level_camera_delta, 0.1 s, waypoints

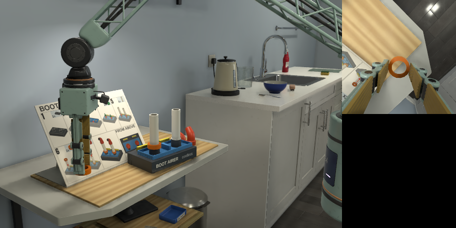R -278 401 1009, -3 100 -1, -5 -1 -100, 51. Base. Camera 518, 0 24 97, 100 0 0

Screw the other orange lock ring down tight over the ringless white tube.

R530470530501470497491 B500500500
